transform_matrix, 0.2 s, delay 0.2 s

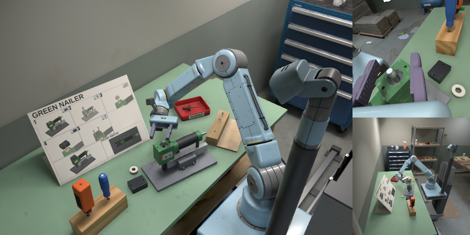R 468 122 194, -52 84 -12, 85 52 -5, 48. Base. Camera -189 726 1016, 52 -57 -64, -74 -67 0
matrix: -0.016 0.853 -0.521 0.468 0.130 0.519 0.845 0.122 0.991 -0.054 -0.119 0.194; gripper: 0.048
base: 0.000 0.000 0.000

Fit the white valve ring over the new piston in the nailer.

matrix: -0.026 0.915 -0.403 0.507 0.401 0.379 0.834 0.146 0.916 -0.140 -0.377 0.195
